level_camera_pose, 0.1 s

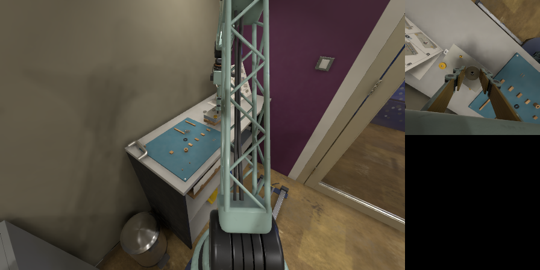R 111 508 944, 1 100 0, -13 0 -99, 47. Head -53 39. Camera 618, 0 63 77, 100 0 0
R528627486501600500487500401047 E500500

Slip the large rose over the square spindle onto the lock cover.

R528628486501600500487500401037 E501499
